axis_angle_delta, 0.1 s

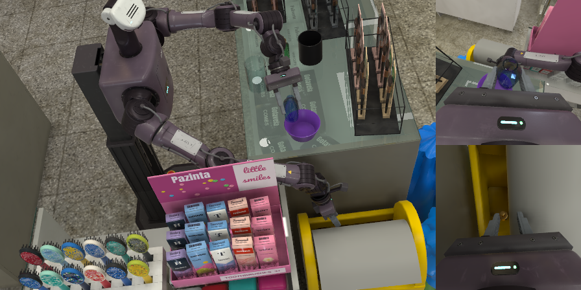R 686 -402 758, 34 -21 -92, 8 -97 25, 38. L 566 -217 1189, 18 -75 -64, -97 -24 1, 44. Camera 547 -1291 2503, -13 58 -80, 99 -1 -17

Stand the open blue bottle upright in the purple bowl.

right position: 0.0 -0.1 0.1; rotation: -0.57 0.42 -0.71 0.1; gripper: 4.3
left position: 0.0 0.0 0.0; gripper: 3.4
